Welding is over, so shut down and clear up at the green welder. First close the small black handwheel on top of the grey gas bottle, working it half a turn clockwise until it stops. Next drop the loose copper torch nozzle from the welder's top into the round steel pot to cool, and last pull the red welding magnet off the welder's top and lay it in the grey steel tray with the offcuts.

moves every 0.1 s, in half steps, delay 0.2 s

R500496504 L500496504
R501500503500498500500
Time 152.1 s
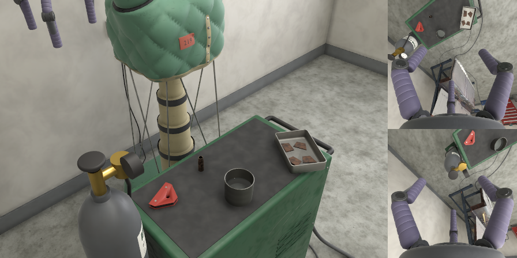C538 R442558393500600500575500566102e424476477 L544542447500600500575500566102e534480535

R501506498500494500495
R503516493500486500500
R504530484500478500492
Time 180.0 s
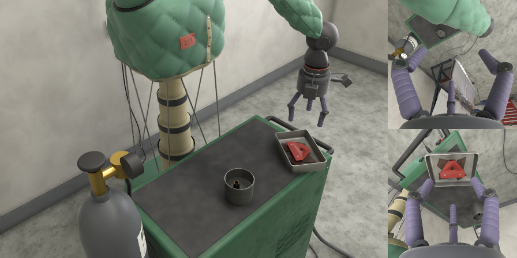C538 R575655461500600500562500421080e509539482 L544542447500600500575500566102e534480535

hold
hold
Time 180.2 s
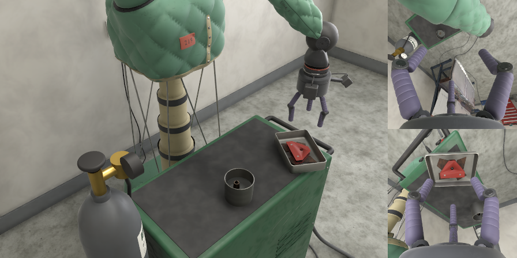C538 R575655461500600500562500421080e509539482 L544542447500600500575500566102e534480535

hold
hold
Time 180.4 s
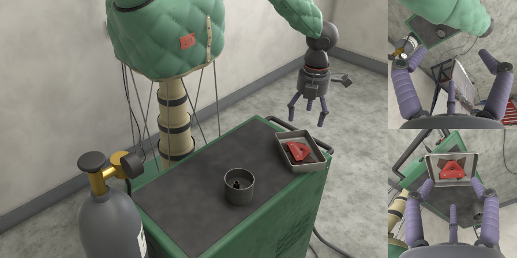C538 R575655461500600500562500421080e509539482 L544542447500600500575500566102e534480535

hold
hold
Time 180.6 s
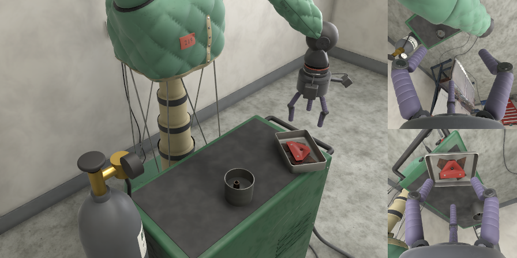C538 R575655461500600500562500421080e509539482 L544542447500600500575500566102e534480535

hold
hold
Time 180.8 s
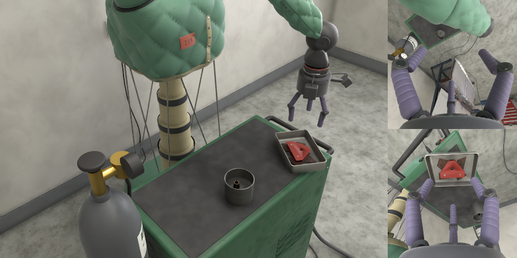C538 R575655461500600500562500421080e509539482 L544542447500600500575500566102e534480535

hold
hold
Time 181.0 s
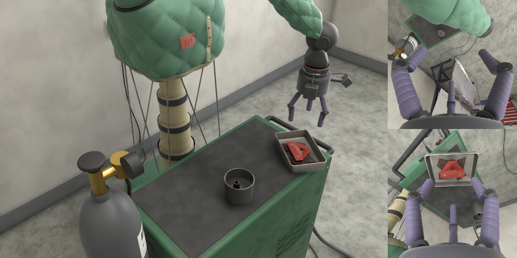C538 R575655461500600500562500421080e509539482 L544542447500600500575500566102e534480535

done
